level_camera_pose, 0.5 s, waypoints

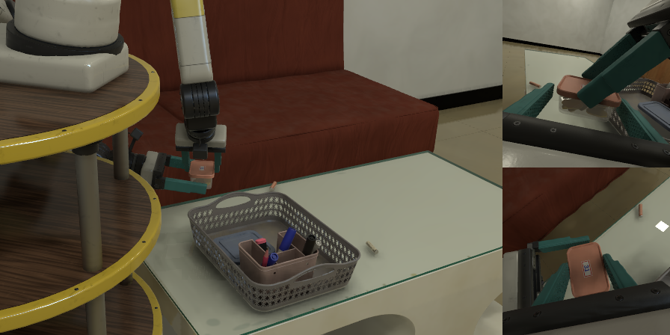R -89 610 1370, -1 82 57, 100 0 1, 59. L -87 641 1370, 99 14 2, 2 0 -100, 110. Camera 741, 2 41 91, 100 -5 0
R478653592499582557600500501059 L478660592599514502502500400110

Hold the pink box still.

R478653592499582557600500501044 L478661592599514502502500400062
